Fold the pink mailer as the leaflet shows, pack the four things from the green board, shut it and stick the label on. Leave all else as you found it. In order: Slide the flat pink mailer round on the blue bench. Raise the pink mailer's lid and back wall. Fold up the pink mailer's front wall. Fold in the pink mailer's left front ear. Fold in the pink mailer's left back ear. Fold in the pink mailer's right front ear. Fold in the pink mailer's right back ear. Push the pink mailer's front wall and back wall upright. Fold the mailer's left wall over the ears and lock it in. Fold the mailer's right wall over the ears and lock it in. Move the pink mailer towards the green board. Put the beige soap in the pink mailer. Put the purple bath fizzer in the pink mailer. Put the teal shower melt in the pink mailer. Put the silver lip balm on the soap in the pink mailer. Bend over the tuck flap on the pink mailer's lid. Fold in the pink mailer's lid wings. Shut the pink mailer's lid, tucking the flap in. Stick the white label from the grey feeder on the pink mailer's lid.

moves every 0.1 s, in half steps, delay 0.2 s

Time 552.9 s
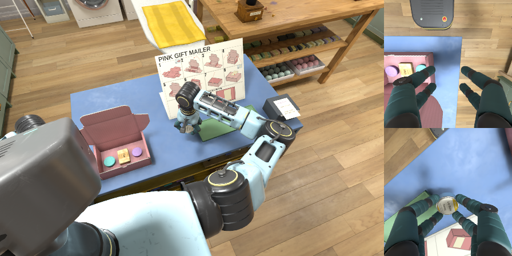C556 R498687373501600506402499521027t519478630i519521631m481516631r481482631e563633328 L398675326500600500406500465046t519531631i519469631m481469631r481531631e353636266

R357488442496462501500
R357488442496462501500
R356490440496464501500
R356490440496464499500t500507499i501489497m501491497r501510497
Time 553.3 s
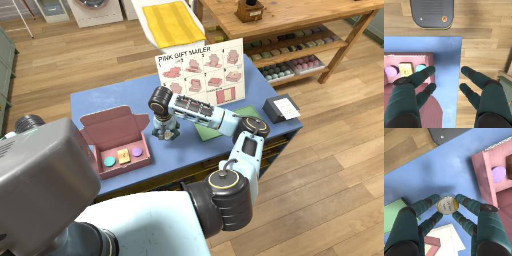C556 R475685365500600504400500502028t519477630i519521630m481516631r481482631e549638336 L398675326500600500406500465046t519531631i519469631m481469631r481531631e353636266

R357490442498464501500t500506498i501491497m501492497r501509497
R359490441498464501500i501489497m501491497r501510497
R359490441498464501500t499508498i501487496m501489496r501512496
R366490443496466501500i501486496m501488496r501513496
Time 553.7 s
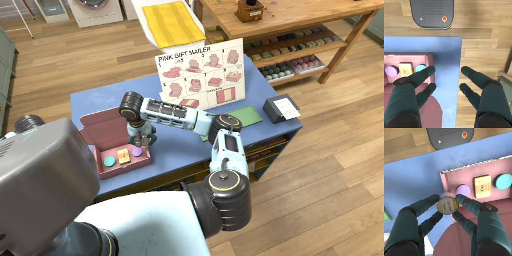C556 R450684355500600502402501480027t519478630i519521631m481516631r481482631e524641341 L398675326500600500406500465046t519531631i519469631m481469631r481531631e353636266

R402492457498474501500m501488496
R443494474t500508498m501488496r501513496
Ri501486495m501488495r501513495
Rt500507498i501488496m501490496r501510496
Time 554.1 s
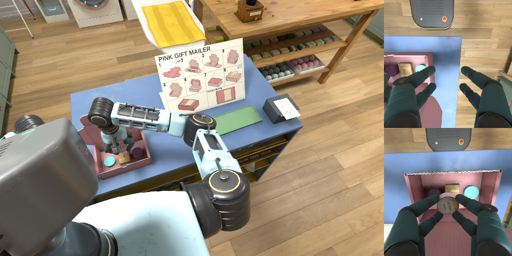C556 R434683348501600500406501466027t518478630i519521631m481516631r481483631e510640340 L397676326500600500406500465046t519531631i519469631m481469631r481531631e353636266

Rt500505499i501490497m501492498r501508498
Ri501490497m501493498
R500504500i501490497m501493498
R499530504i501490497m501492497r501509497
